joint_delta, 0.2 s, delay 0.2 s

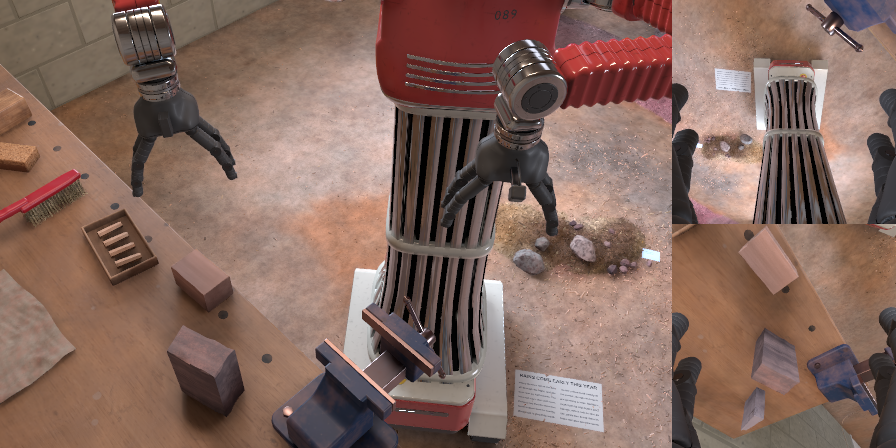R joints -13 114 11 112 -69 70 96, 418 -436 1174, 11 8 -99, -32 95 4, 126, tips 18 -74 147, 18 74 147, -18 74 147, -18 -74 147. L joints 105 24 -93 98 -76 91 -16, 468 50 1190, 0 0 -100, 0 -100 0, 126, tips 18 74 147, 18 -74 147, -18 -74 147, -18 74 147. Torso joints 562. Camera 1166 -79 1925, -66 -10 -74, -13 99 -2

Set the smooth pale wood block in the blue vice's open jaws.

R631354386552368492267500
